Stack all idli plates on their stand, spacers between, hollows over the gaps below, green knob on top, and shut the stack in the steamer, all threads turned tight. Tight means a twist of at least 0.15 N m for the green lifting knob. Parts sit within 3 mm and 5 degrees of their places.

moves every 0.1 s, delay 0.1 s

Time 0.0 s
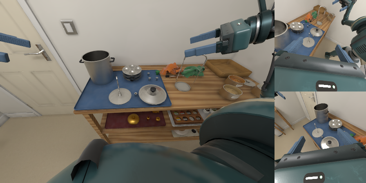C545 R545529334421542545547494588110e615573289 L421524315584543534539496408110e375550240

hold
B503502496
B511508486
B521515473
B531521461
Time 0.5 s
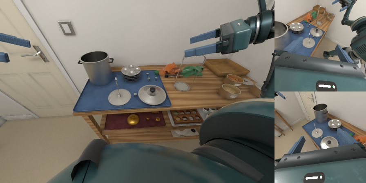C545 R545529334421542545547494588110e615573290 L421523315584543534539496408110e375550238

B539526451
B543529446
B544530444
B543528446
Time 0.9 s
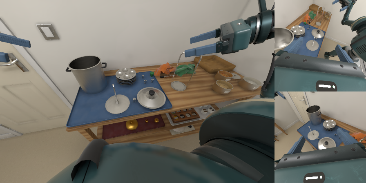C545 R546529334421542545547494588110e615573289 L421524315584543534539496408110e375550240

B538525452
B530520462
B521515473
B511508486
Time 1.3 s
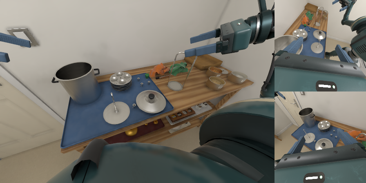C545 R546529334421542545547494588110e615573289 L421524315584543533539495408110e375550240

hold
hold
hold
hold
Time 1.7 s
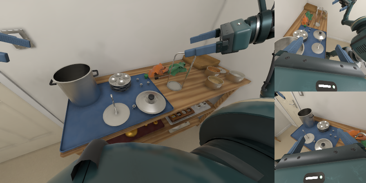C545 R545529334421542545547494588110e615573289 L421524315584543534539496408110e375550240

hold
hold
R499501500500500500460 L501501501500500500460
R493508502501498498460 L504505504500498502460
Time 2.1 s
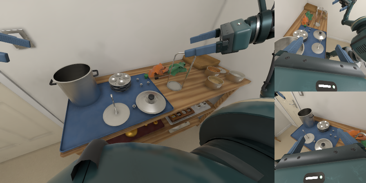C545 R545529334421542545547494588110e615573289 L421524315584543534539496408108e375550240

R485516505503496496460 L509511509499496505460
R476525508505494494460 L515518515498494509460
R469533510506492492460 L520524521498493511460
R465537513507491490460 L523527523498492512460
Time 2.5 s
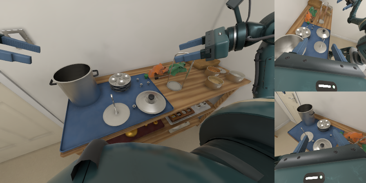C545 R535540338421546541538484591074e614575289 L427531322575553539547498412072e376550243

R464536515507490490460 L523527523498491513460
R464534518508490489460 L523527523498490514460
R466534523508490489460e495484522 L523528524498490513460
R468531527508489489460e482497530 L522527523498491513462
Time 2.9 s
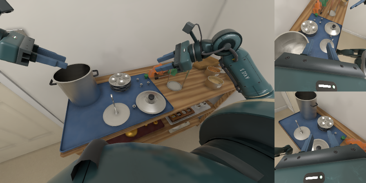C545 R519555345424555534520469593038e614568295 L437544332557568546559506419036e379548250

R469527530508489489500e473507533 L522527523498491513500
R471524533509489489500e465511533 L522526522498491513500
R472522535509489489500 L522527522498491513500
R473519538508489489500 L522527523498490513500
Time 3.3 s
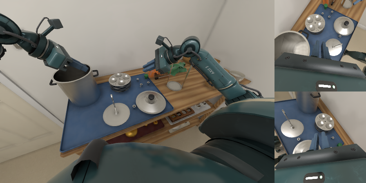C545 R508565357427562530500457590007e604571306 L446554341538578550566514426004e384546258

R475517541508489488500 L522527523498490513500
R477514544509489488500 L520527522498491513500
R478511546509489488500 L519527522498491513500
R479510547509489489500 L514528521497490513500
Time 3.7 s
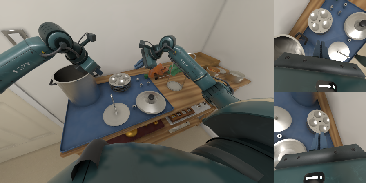C545 R496572375434570526477448582004e586571319 L455567351514585550572526436003e396544271

R480510547508489489500 L508528520498491513500
R480510547508489488500 L502529520498491513500
R480512546509489488500 L496530519498491513500
R484522538509490490500 L491529517498491513500
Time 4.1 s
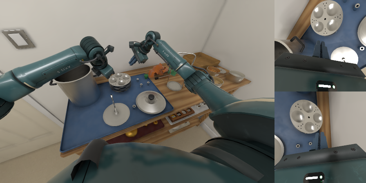C545 R486578398444579525451444567004e562561330 L457581362486588546574540446003e413543283

R488531528508491491500 L488528515498492512500
R494530517505493493500 L489522511498494509500
R498523507503496496500 L491515507499496506500
R500513502 L495507504
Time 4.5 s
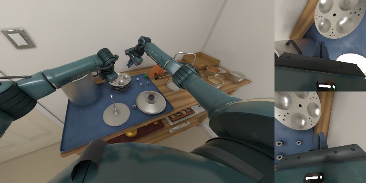C545 R483590406449582526439445557004e552559331 L453591367469586542573549452003e421545286

L499502501
hold
hold
L500500500
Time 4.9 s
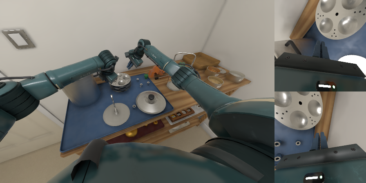C545 R483591406449582526439444556004e552560331 L452592367469585542573549452003e421545286

L500500500500499500500
hold
hold
R498507499500498500500 L501506499498499499500
R496515498501496501500 L503512498497497497500
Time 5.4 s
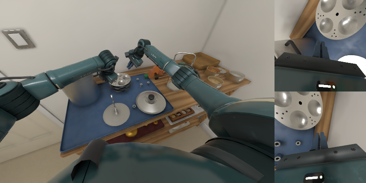C545 R483592406449582526439444556004e552560331 L452592367469586541573549453003e422546287

R496522498501495502500 L504517498496496496500
R497525499501495502500 L504521498496496496500
R497528499500497501500 L503527498497497498500
R499530500 L501531499499499499500
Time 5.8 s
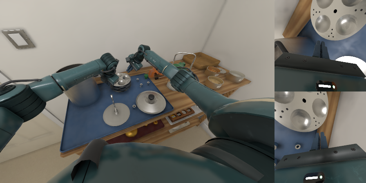C545 R481600406446581524437442552004e551564330 L454599366471589535578543455003e424549287

R499528500 L500530500
R500524499 L500526500
R500518499 L501520501
R499513499 L501514502
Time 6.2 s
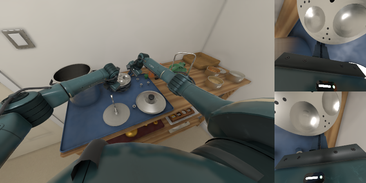C545 R481612405446581523436443551004e549568328 L454612366472590534579542455003e426555286

R499507499 L501508501
hold
R499500497e501506498 L502500502
R497500495 L503500505
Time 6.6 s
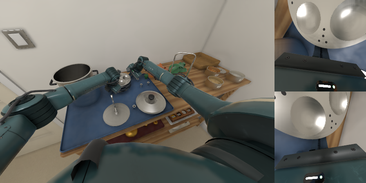C545 R480616405446581523436443551004e548569328 L454616366472590534579542455003e428557286

R495500494 L504499507
R496499494 L504499506
L505499505
R495500494 L506499503501501499500
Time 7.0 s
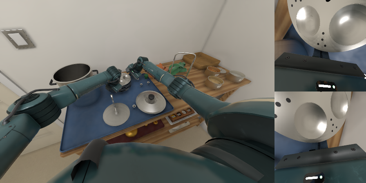C545 R480616404447581524436443552004e550571327 L455616368471590533579542455003e431557287

R499500491 L510499500500501497500
R504499487 L516499496499502495500
R509499484 L521499492498502493500
R510499483 L522499490497502492500
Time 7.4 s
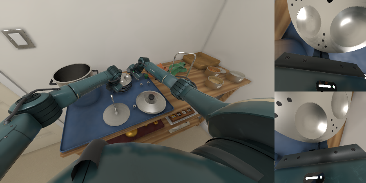C545 R483616402447581525436443552004e554573326 L457616367473591531580539454003e431557287

R510500482 L522499490497502492500
R511499482 L522499490497502492500
R511499482 L522499490497502492500
R510499483 L522499490497502492500
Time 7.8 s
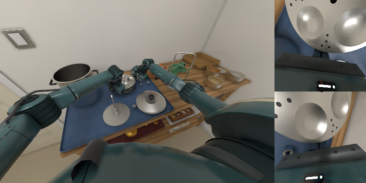C545 R491616396447581525436443551005e567577322 L465616361484596524583527450003e430558287

R508500484 L519499492498502493500
R505500486 L516499494499502494500
R500500490 L511498498
L507498501
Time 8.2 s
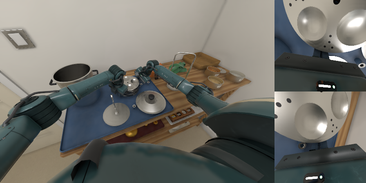C545 R496616392447581525436442551005e573578320 L471616357491598520583518448003e430559286

hold
hold
R498499500 L501499497
R501497504 L498497493
R504486506498501500500 L495488493500501499500
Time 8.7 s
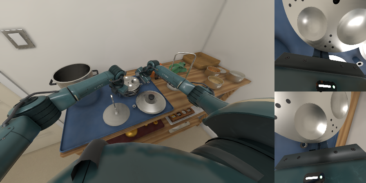C545 R496616392446581524436443551005e573578321 L471616356492598520583518447003e429559286

R504474504496504498540 L497477496499503499540
R503462501493507495540 L499466498499507498540
R504459499490510492540 L500460499498511497540
R505469495489511491540 L498466503497514497540
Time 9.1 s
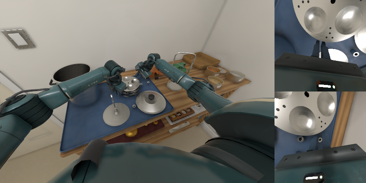C545 R497603393452585521438450560023e570569326 L470604354496598520579515441016e423553286

R507483490488511492540 L496477508497515497540
R508492487488511492533 L494488512497516497540
R508495485489512491500 L493494514497516497500
R508497485489512491500 L492496515497515497500
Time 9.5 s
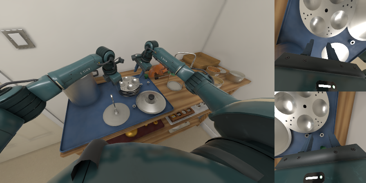C545 R500596390465593513443468576055e568564328 L468595357504599516566509425048e424549287

R509497485488511492500 L492496515497515497500
R509497485488511492500 L493497514497515498500
R507498486490510492500 L494499512497513498500
R503503490492508494500e491501501 L497504508498510498500
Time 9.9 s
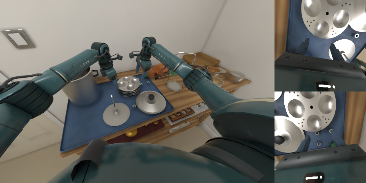C545 R504594383479598501455489589070e565561329 L465594363511599509547503412070e430546289

R500509494494505496500 L500508504499507499500
R500508497497502498500 L501507502
hold
R500500500
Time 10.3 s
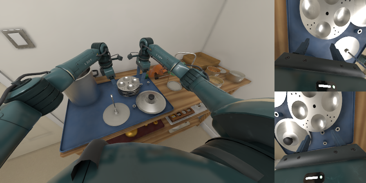C545 R505597380486599494463500593070e563562330 L465596366514599506537500407070e437545290

hold
hold
R500507501 L501507500
R500513501 L502514500
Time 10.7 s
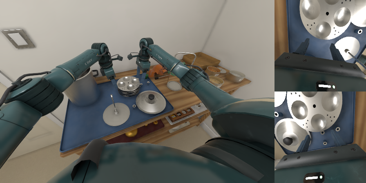C545 R505597380486599494462500593070e562562330 L465596366514599506538500407070e437545290

R501516500 L502517501
R501515500 L502515501
R498510499 L505509501
R494503498 L506503503
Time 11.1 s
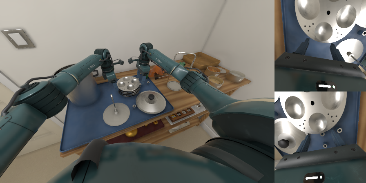C545 R505604380486599494462500593070e563565329 L466603366514599506538500407070e439548290

R492499497 L507500503
R493498497 L507498502
R493492495 L507491502501500499500
R492483493 L506483499
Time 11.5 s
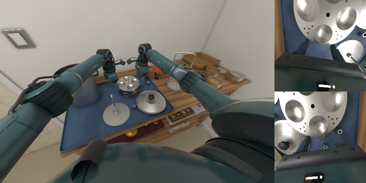C545 R504603380487599495464500593070e562564329 L467602366513599505537500407070e443547290

R489474485 L503474491
R487468477e506488503 L501468482
R485463471e511479504 L499463476
R485461468e513473504 L500461472
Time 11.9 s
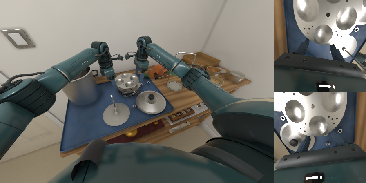C545 R502590372487599495464500593070e565558330 L465590359513599506537500407070e427545288

R489463464e516471503 L503462468e469495490
R495467460e521471500 L509466464
R503474457499499503500e528475496 L517473461
R510482455e529485493 L524481460
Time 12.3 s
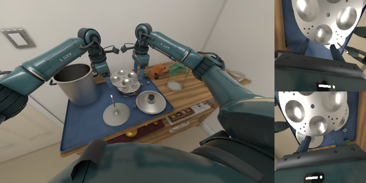C545 R503576357487599495463500593070e575546330 L465576344512599506538501407070e414543284

R515490457e530495490 L530489461
R517496462 L531496466e496499498
R513499470 L527499474e499493500
R506500479 L520499483e500496500
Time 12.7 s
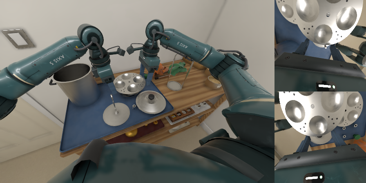C545 R512574342487599495463500593070e587545326 L475574329512599506538501407070e411542282

R499500488 L514499492e502500501
R495500494 Le502501501
hold
hold
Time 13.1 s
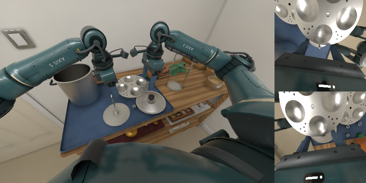C545 R514574340487599495463500593070e589545324 L476574327512599505538500407070e411542282

hold
R485499493 L499499497
R476499489 L490499493
R464499484 L478499488
R456500480 L470499485
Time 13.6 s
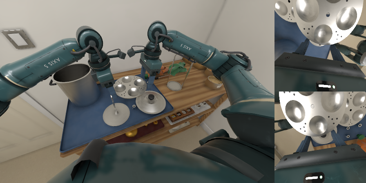C545 R509574338487599495463500593070e583545327 L471574325512599505538500407070e405542278

R454500479 L469499484
R458500481 L472499486
R468503485 L482503490
R477508489 L491507494
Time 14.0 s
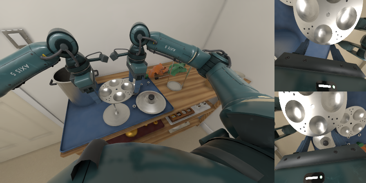C545 R493575331488599495463500593070e571545332 L456574318512599506538500407070e393544269

R485511493 L499510498
R489511495 L503510500
R492506495 L506506500
hold
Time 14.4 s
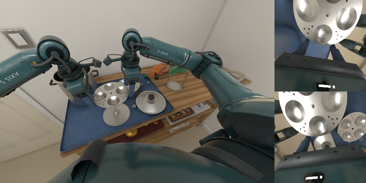C545 R490579329488599494463501593070e569547332 L453579316512599505538500407070e391546267

hold
hold
L507499502
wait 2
R493502497 L507501502
R493504498 L506504503
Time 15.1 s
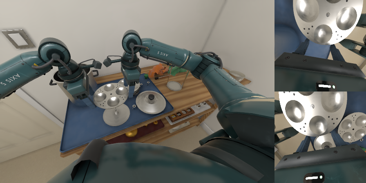C545 R490579329488599494463501593070e569547332 L453579316512599505538500407070e391546267

R493506497 L506505503
R494507496500500502500 L506506503501501497500
R494509496 L507508502
R494510496500500503500 L506509502501501498500
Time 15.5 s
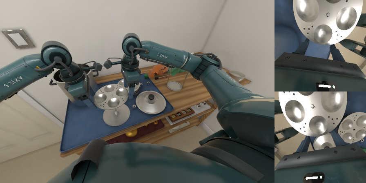C545 R490582329488599495464501593070e569549331 L452582317513599505537500407070e391548266

R494506496 L507506502
hold
hold
hold
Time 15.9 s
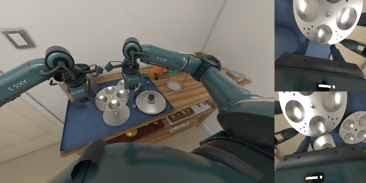C545 R490585329487599495465500594070e570550331 L452584317512599505536501407071e391549266

hold
R494508496 L507506502
R494517496 L507515502
R494526497499499502500 L507525501500500497500
R494533497 L507532501
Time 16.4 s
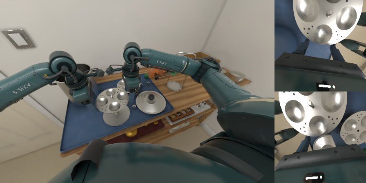C545 R490591329487599495465500594070e571553330 L452591317512599505536500407071e391552265

R494537497499499503500 L507535501
R494538497 L507535501500500498500
R494534497 L507532501
R494528497499499502500 L507528501
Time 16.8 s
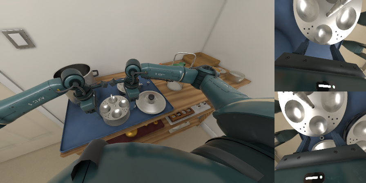C545 R490606329487599494464501593070e572559329 L452605317512599504536499407071e391558264

R494519497 L507519501
R494512496 L507512501
R494505496 L507505501
R494501497
